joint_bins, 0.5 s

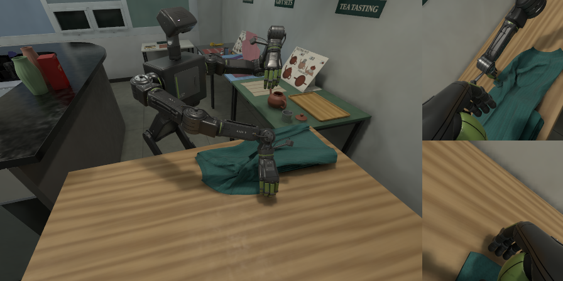R joints 80 0 -100 40 53 -76 94, 667 -81 821, -1 0 -100, 73 -68 -1, 45, tips 15 17 124, 21 77 125, 4 77 125, -12 78 122, -28 80 109. L joints 75 51 -31 106 98 -101 -6, 427 225 1123, 1 1 -100, -51 86 0, 55, tips 15 -12 124, 21 -82 125, 4 -82 125, -12 -83 122, -28 -85 109. Torso joints 384. Base. Camera 841 -605 1488, -54 56 -63, 73 68 -3

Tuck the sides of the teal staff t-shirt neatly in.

124 124 128 119 127 132 125 116 128 130 128 128 126 128 128 126 128 128 126 128 128 127 128 128 128 128 127 128 128 128 147 128 128 128 128 128 128 128 128 128 128 128 128 128 128 128 128 128 128 128
